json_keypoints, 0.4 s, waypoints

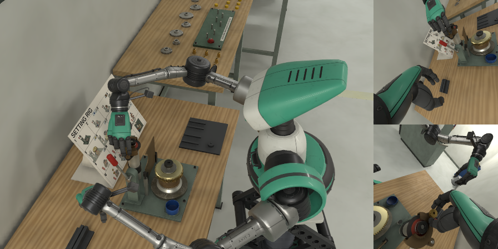R 553 -65 312, 1 0 -100, -8 100 0, 23, tips 16 29 124, 24 67 125, 6 66 126, -10 40 66, -21 39 59. L 601 203 312, 0 0 -100, -43 90 0, 40, tips 15 -20 125, 24 -74 126, 7 -75 125, -10 -40 66, -21 -39 60. Base. Camera 350 922 1321, 0 -74 -67, -100 0 1
{"right": {"points": [551.3, -64.4, 431.5, 554.3, -86.0, 311.6, 551.0, -43.6, 311.4], "thumb": [15.5, 28.7, 124.5], "index": [23.9, 66.7, 125.2], "middle": [6.4, 65.8, 125.8], "ring": [-9.8, 40.2, 66.2], "little": [-20.9, 38.8, 59.5]}, "left": {"points": [600.3, 202.6, 431.9, 587.9, 229.9, 311.9, 613.4, 175.8, 311.9], "thumb": [15.1, -19.7, 124.8], "index": [23.7, -74.5, 125.6], "middle": [6.6, -74.5, 125.4], "ring": [-9.7, -40.2, 65.8], "little": [-21.2, -38.6, 59.5]}, "base": [0.0, 0.0, 0.000]}

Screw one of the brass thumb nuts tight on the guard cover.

{"right": {"points": [551.9, -63.7, 430.1, 556.6, -75.0, 310.1, 547.1, -52.2, 310.1], "thumb": [15.5, 39.4, 121.9], "index": [23.1, 62.3, 124.3], "middle": [6.3, 60.2, 123.4], "ring": [-9.8, 40.0, 63.4], "little": [-20.9, 38.7, 57.9]}, "left": {"points": [600.2, 202.7, 431.5, 587.7, 229.9, 311.5, 613.2, 175.7, 311.6], "thumb": [15.2, -19.8, 124.8], "middle": [6.6, -75.0, 125.6], "ring": [-9.8, -40.3, 65.9], "little": [-21.0, -38.6, 59.5]}, "base": [0.1, -0.1, 0.000]}
